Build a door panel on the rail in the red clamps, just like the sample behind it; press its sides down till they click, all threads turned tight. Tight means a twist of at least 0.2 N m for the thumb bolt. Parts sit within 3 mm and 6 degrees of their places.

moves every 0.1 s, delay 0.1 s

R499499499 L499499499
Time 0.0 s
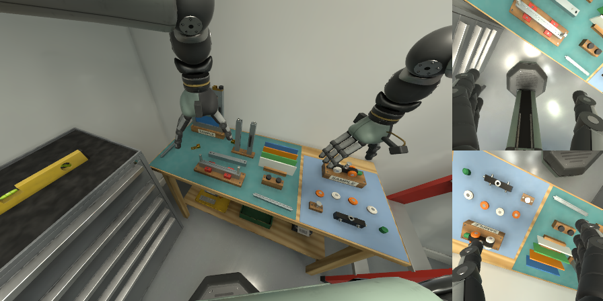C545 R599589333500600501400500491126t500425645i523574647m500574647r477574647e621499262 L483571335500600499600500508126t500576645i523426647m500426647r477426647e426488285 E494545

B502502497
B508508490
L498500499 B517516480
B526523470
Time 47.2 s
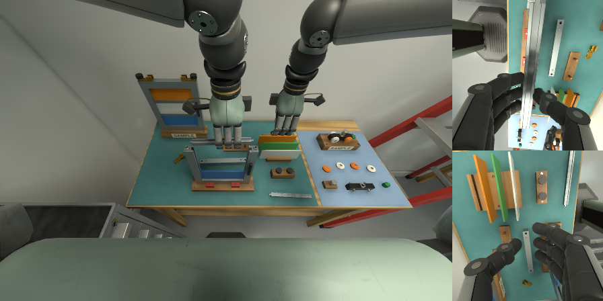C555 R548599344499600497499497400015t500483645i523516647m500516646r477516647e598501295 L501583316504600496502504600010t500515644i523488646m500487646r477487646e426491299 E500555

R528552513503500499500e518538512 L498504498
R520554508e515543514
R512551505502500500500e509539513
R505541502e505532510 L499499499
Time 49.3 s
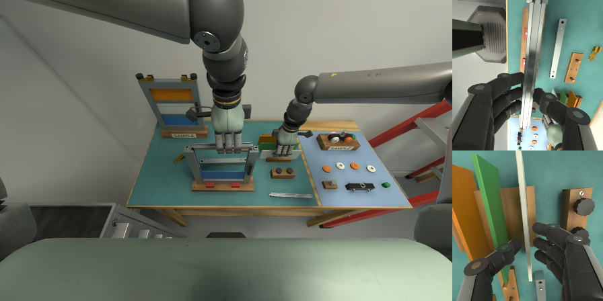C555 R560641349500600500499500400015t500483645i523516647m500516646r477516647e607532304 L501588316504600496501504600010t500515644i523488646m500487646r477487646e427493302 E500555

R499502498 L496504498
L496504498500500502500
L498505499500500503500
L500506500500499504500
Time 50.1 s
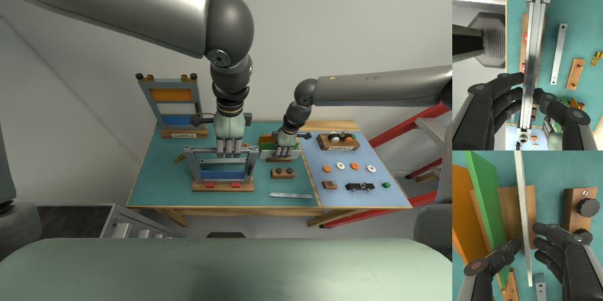C555 R560643349499600501499501400015t500483645i523516647m500516646r477516647e607534305 L501593316498600496501504600010t500515644i523488646m500487646r477487646e432495303 E500555

hold
Rt500501500i500498500m500499500r500498500 L499501499t500478489
Rt500505500i500495500m500496500r500494500 L499512499
Ri500495500 L499525499
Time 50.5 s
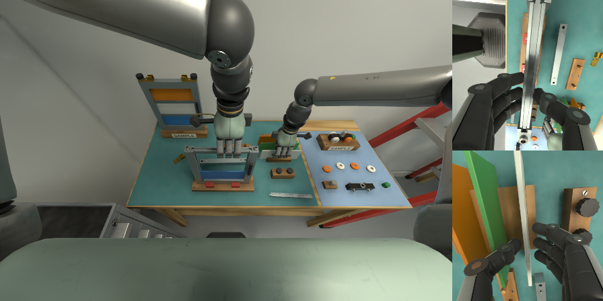C555 R560642349499600501499501400015t500483645i523515647m500516646r477516647e607534305 L501593316498600496500504600010t500515644i523488646m500487646r477487646e432495304 E500555

Rt500505500i500494500m500496500r500494500 L499536499
Rt500505500i500494500m500495500r500494500 L499542499e508521515
Rt500505500i500494500r500494500 L499545499
Rt500499500i500499499m500495500r500499499 L499543499
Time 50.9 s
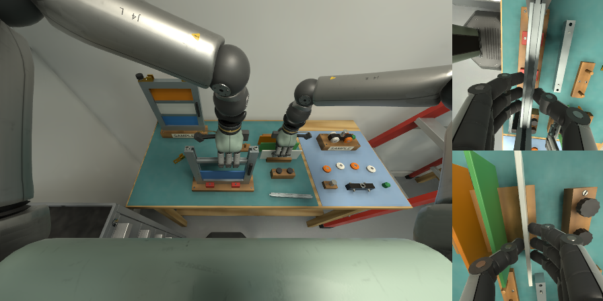C555 R560643349499600501499501400006t500488645i523509647m500511646r477510647e607534305 L501608316498600495500505600010t500515644i523488646m500487646r477487646e435503309 E500555

Rt500499500i500500499m500495500 L499536498
Rt500506497i500496498m500498499r500495498 L498528499
Rt500517493i500490497m500495497r500490497 L498519499
Rt500525487i500486495m500491495r500486495 L499512499
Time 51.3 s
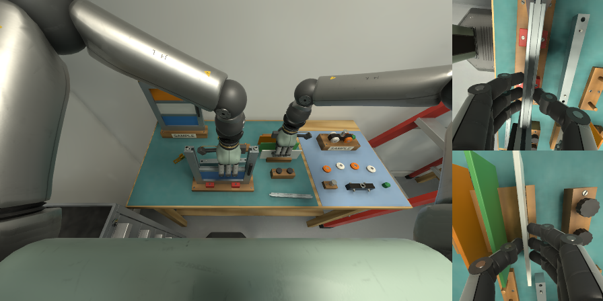C555 R560642349499600501499501400003t500487645i523508647m500508647r477508646e607534304 L501624316498600495500505600010t500515644i523488646m500487646r477487646e438513315 E500555

Rt500527485i500485493m500488494r500485493 L499505499
hold
Rt500525486i500485493 L499501499
Rr500485493
Lt500483493i500511496m500509497r500510496
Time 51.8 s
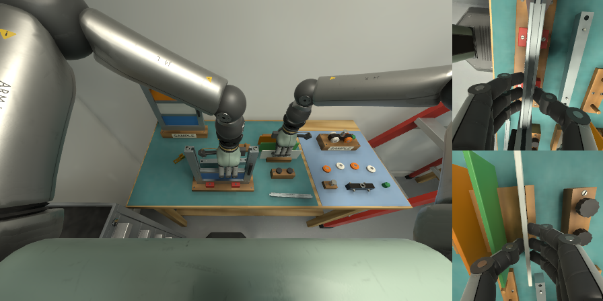C555 R560643349499600501499501400000t500489645i523507647m500507646r477507647e607534305 L501628316498600496500504600010t500515644i523488646m500487646r477487646e439515316 E500555

L499500499t500494498i500504499m500503499r500504499
L499499499t500501500i500499500m500499500r500499500
hold
R499497499 Li500499500m500499500r500499500
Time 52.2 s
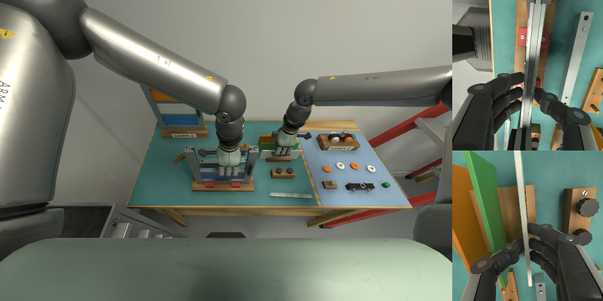C555 R560643349499600501499500400000t500489645i523507647m500507646r477507647e607534305 L501627316498600496500504600013t500517644i523486647m500486646r477486646e439515316 E500555

R499485499 Lt500500499i500499500m500499500r500499500
R498470499 Lt500503500i500497500m500497500r500497500
R492456495e497476495 L499498498t500508500i500491500m500492500r500492500
R485447491499500500500e495471494 L499495498t500512501i500488500m500489500r500489500
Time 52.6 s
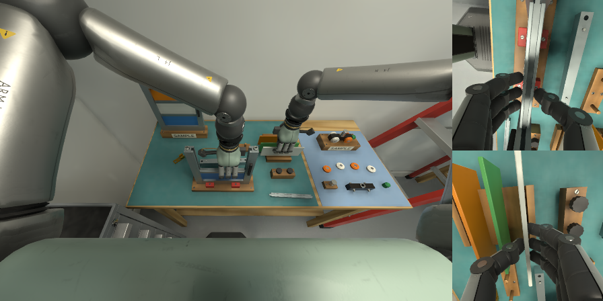C555 R560634349499600501499501400000t500489645i523507647m500507646r477507647e608531303 L501628316498600496500504600017t500519644i523484647m500484646r477484646e439515316 E500555

R476442488e491471496 L498484499i500489500m500489500r500490500e497488495
R469444485498500500500e487472498 L498471499m500493500
R465448482498500501500e479466498 L496456500
R461450481498500501500e475463496 L492446501
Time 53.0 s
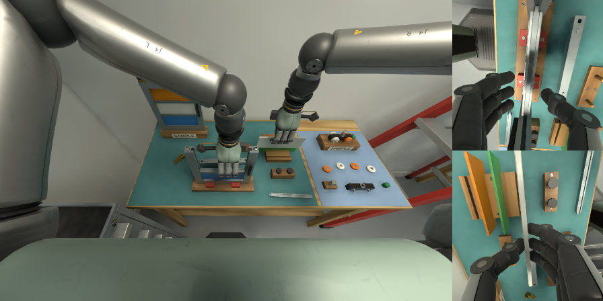C555 R549610344498600499499499400000t500489645i523507647m500507646r477507647e605518300 L500619316498600496500504600038t500529645i523473647m500473646r477473646e437510314 E500555

R459452480498500501500e471462495 L484441502501500499500
R456454479497500501500i500484492m500489495r500484492e470466495 L475442503
R455457478e470473497 L464448505
R454460478498500501500e469473494 L456456508500501500500
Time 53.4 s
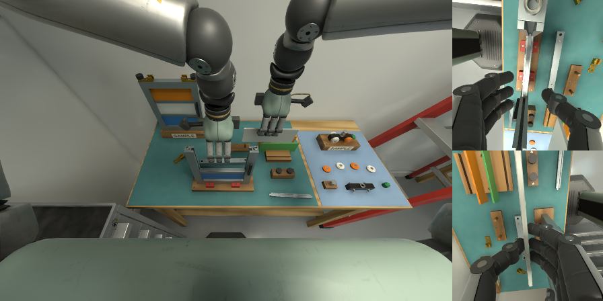C555 R531590336497600496499496400000t500489645i523507647m500507646r477507647e595501298 L492594318499600497500503600040t500529645i523472647m500472646r477473646e426496304 E500555

R453460478497500501500e466471491 L447466511
R452463478e466477494 L443477511501500500500
R450467476498500501500e465484497 L439486511
R450472476e465488499 L437494511
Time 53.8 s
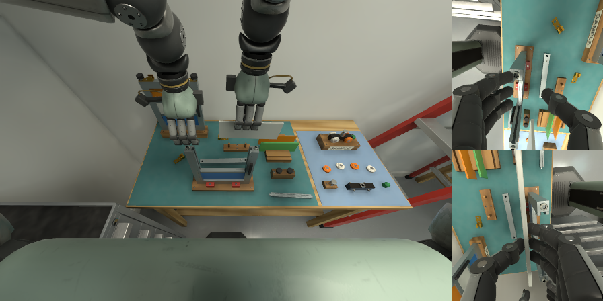C555 R513575328496600494499494400000t500489645i523507647m500507646r477507647e581490295 L473582323500600498501502600040t500529645i523472647m500472646r477473646e406491292 E500555

R456485479498500501500e469495502 L438502512
R465498483 L439508512501500500500
R481511490 L441515512
R493517496 L443521512
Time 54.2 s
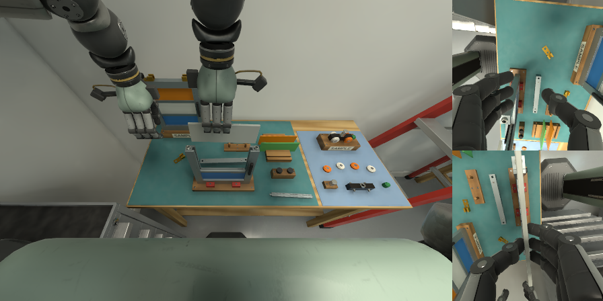C555 R494568319495599491499491400000t500489645i523507647m500507646r477507647e568487295 L446582328501600498501502600040t500529645i523472647m500472646r477473646e389496282 E500555

R501513499 L448527511501501501500e476520491
R503504499 L455531508e481519493
L469529505
L485524502
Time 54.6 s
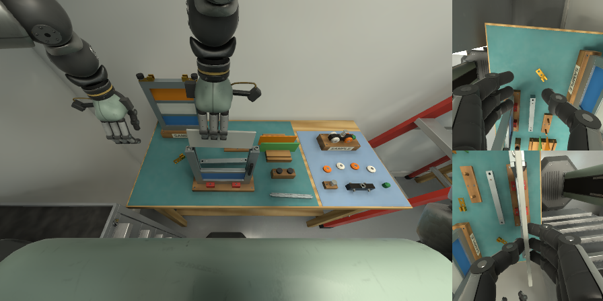C555 R492573318495599491499491400000t500489645i523507647m500507646r477507647e567489298 L421595333501600499502501600040t500529645i523472647m500472646r477473646e377505276 E500555

L495513500
hold
hold
hold
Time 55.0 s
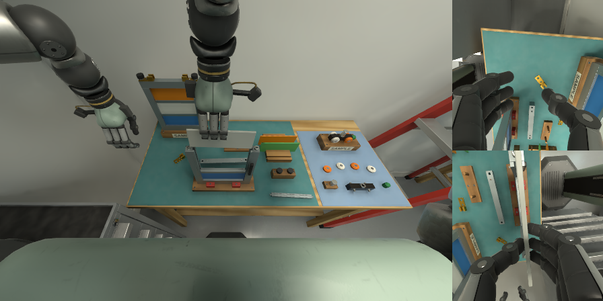C555 R492573318494599491499491400000t500489645i523507647m500507646r477507647e567489298 L418600334501600499502501600040t500529645i523472647m500472646r477473646e375509277 E500555

hold
hold
R502500499 L502499499
L503498499
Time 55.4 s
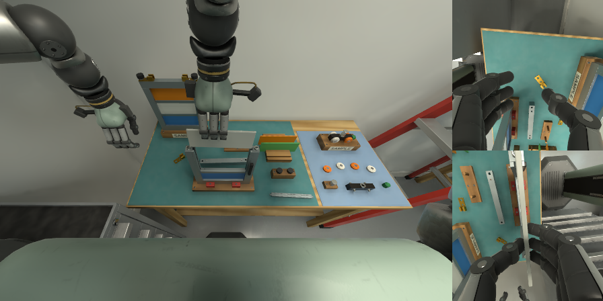C555 R492573318494599491499491400000t500489645i523507647m500507646r477507647e567489298 L418600334500600499502501600040t500529645i523472647m500472646r477473646e375509277 E500555

Rt500524487m500490496r500483492 L503498499
R502499498
hold
hold
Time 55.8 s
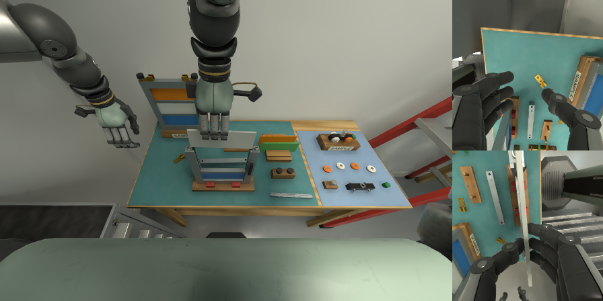C555 R492574318494599491499491400000t500489645i523507647m500507646r477507647e567489298 L419600334500600499502501600040t500529645i523472647m500472646r477473646e375509277 E500555

R501500499502499501500
R501501499503499502500
R501504499502499501500
R502507499
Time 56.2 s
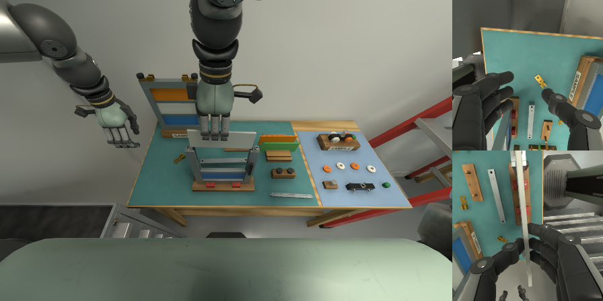C555 R492574318493600494500494400000t500489645i523507647m500507646r477507647e568490298 L419600334501600499502501600040t500529645i523472647m500472646r477473646e375509277 E500555

R503507499
R504505499
R503504499501500499500
R501505498501500498500
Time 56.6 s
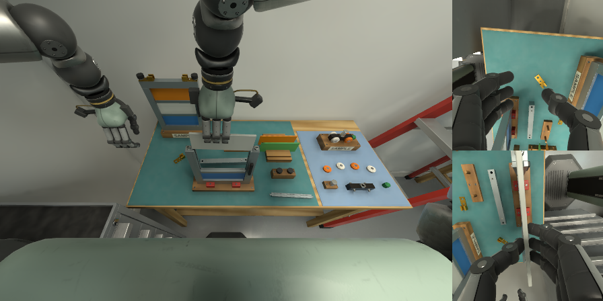C555 R493577318493600494501494400000t500489645i523507647m500507646r477507647e569491299 L419600334501600499502501600040t500529645i523472647m500472646r477473646e375509277 E500555

R499506498500500497500
R498506499500500496500
R498504499
hold
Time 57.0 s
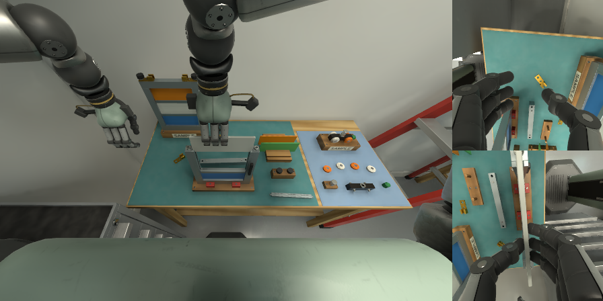C555 R492580318498600494500494400000t500489645i523507647m500507646r477507647e565491300 L418600334500600499502501600040t500529645i523472647m500472646r477473646e375509277 E500555

hold
Ri500483491r500483491
R501501499
R501511499
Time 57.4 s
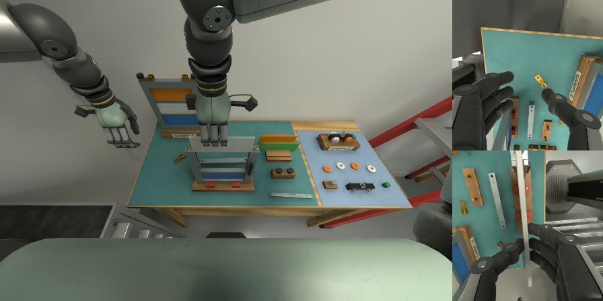C555 R492580318498600494500494400000t500489645i523507647m500507646r477507647e564491300 L419600334500600499502501600040t500529645i523472647m500472646r477473646e375509277 E500555

R501522499
R500533499
R501539499e494519515
R501541499e494520515
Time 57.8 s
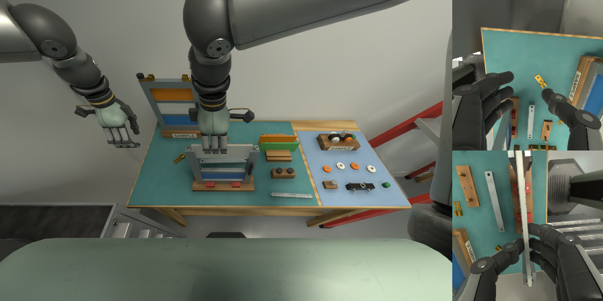C555 R492592318499600494500494400000t500489645i523507647m500507646r477506647e563496304 L419600334500600499502501600040t500529645i523472647m500472646r477473646e375509277 E500555

R500540499e493521515
R500534499e493519512
R500526499e495515509
R500518499e497511507
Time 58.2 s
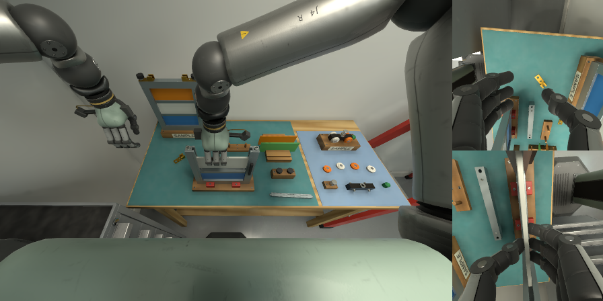C555 R491608318499600494500494400000t500489645i523507647m500507646r477506647e560504310 L418600334500600499502501600040t500529645i523472647m500472646r477473646e375509277 E500555

R500512499e498508505
R500505499e499504502
hold
hold
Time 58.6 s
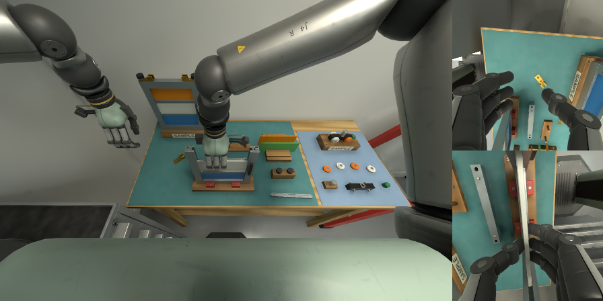C555 R491612318499600495500495400000t500489645i523507646m500507646r477506647e559507312 L418600334500600499502501600040t500529645i523472647m500472646r477473646e375509277 E500555

hold
Rt500512495i500491496m500495498r500491496
R500499499t500499500i500499500m500499500r500499500
Ri500501500m500501500r500501500
R500499499
Rt500500499i500501500m500501500r500501500
Rt500499500m500501500
R501498499t500495499i500505499m500505499r500505499
R501495499t500491500i500511499m500509500r500511499
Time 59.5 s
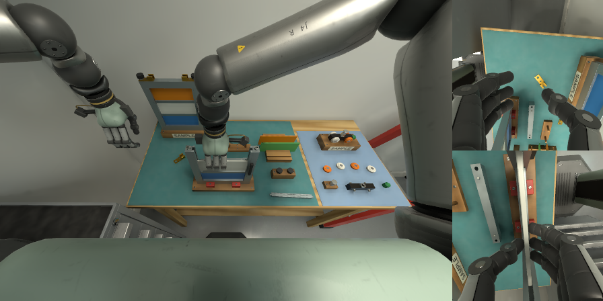C555 R491612318499600494500494400005t500487645i523509647m500509647r477509647e559507312 L418600334501600499502501600040t500529645i523472647m500472646r477473646e375509277 E500555

R501484499t500489500i500512500m500512500r500513500
R503471498t500491500i500510500m500510500r500511500
R509456497t500495500
R516447495500501500500m500503500e521471479
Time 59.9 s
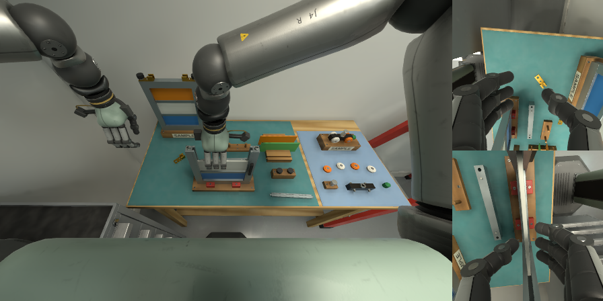C555 R491608318498600494500494400022t500478645i523519646m500518646r477519646e561504309 L419600334501600499502501600040t500529645i523472647m500472646r477473646e375509277 E500555

R530449493501501500500r500501500
R544457491
R556473490500501500500
R562488489501501499500e555497475
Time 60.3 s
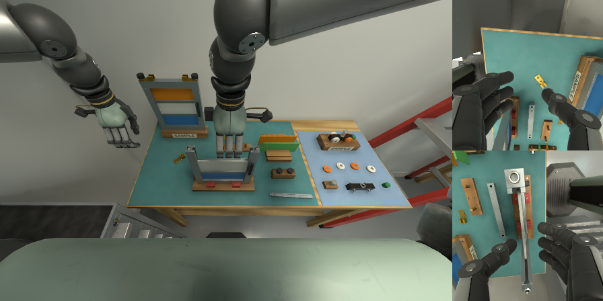C555 R504585316498600496499496400029t500475645i523523646m500522646r477523646e576493299 L419600334501600499502501600040t500529645i523472647m500472646r477473646e375509277 E500555

R564503489501501499500e554505477
R562514490501501499500e552513480
R559525491501501499500e548521483
R555533492501501499500e543526485
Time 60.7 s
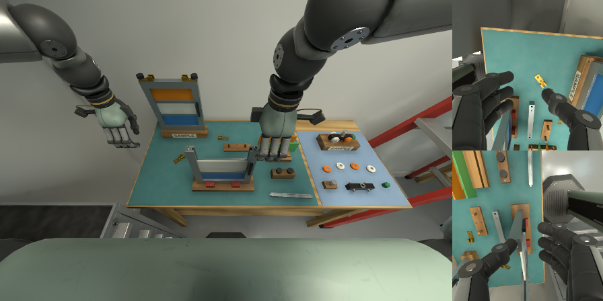C555 R530585311498600498498497400029t500475645i523523646m500522646r477523646e600495289 L418600334501600499502501600040t500529645i523472647m500472646r477473646e375509277 E500555

R550540492501501499500e539530488
R544545492501501499500e533533492
R538551492501501499500e527535496
R532554493501501499500e522536499
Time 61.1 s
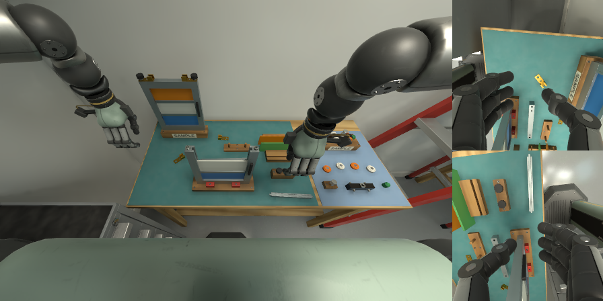C555 R549599308498600499496499400029t500475645i523523646m500522646r477523646e618508283 L418600334501600499502501600040t500529645i523472647m500472646r477473646e375509277 E500555

R524557492502501500500e516535502
R518559491e512541506
R511557492e508545510
R506553493501501500500e506547509
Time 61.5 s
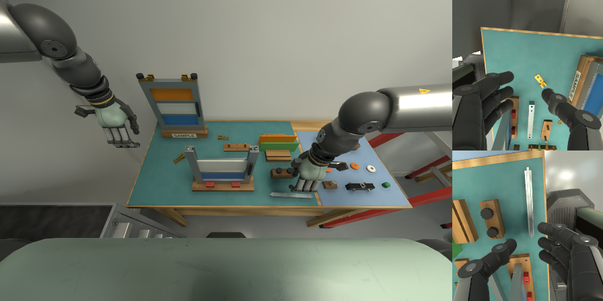C555 R563627305499600500495500400029t500475645i523523646m500522646r477523646e626525283 L418600334500600499502501600040t500529645i523472647m500472646r477473646e375509277 E500555

R503541496e502535507
R501528498e500523505
R499514498e498514504
Re500505501
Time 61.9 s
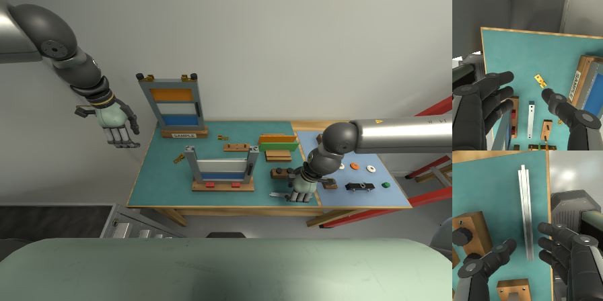C555 R565646303499600501494500400029t500475645i523523646m500522646r477523646e628540286 L418600334500600499502501600040t500529645i523472647m500472646r477473646e374509277 E500555

hold
hold
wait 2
R500499500
hold
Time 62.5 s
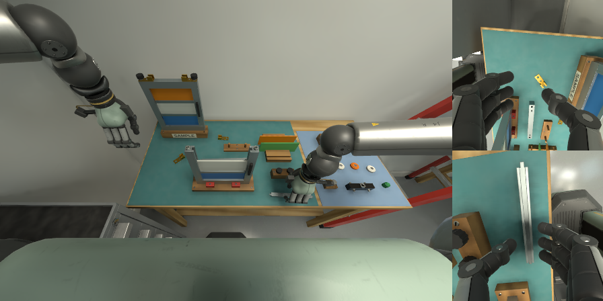C555 R565647303499600501494501400029t500475645i523523646m500522646r477523646e628541286 L418600334500600499502501600040t500529645i523472647m500472646r477473646e375509277 E500555

hold
hold
R499512499e498511504
R498524499e497524507
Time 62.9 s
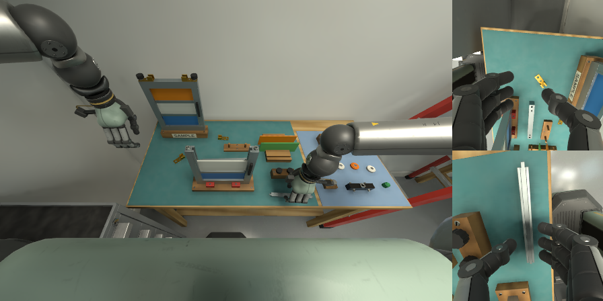C555 R565648303499600501494501400029t500475645i523523646m500522646r477523646e628541286 L418600334500600499502501600040t500529645i523472647m500472646r477473646e375509277 E500555

R498525499
R499517499
R500508499
R500502498
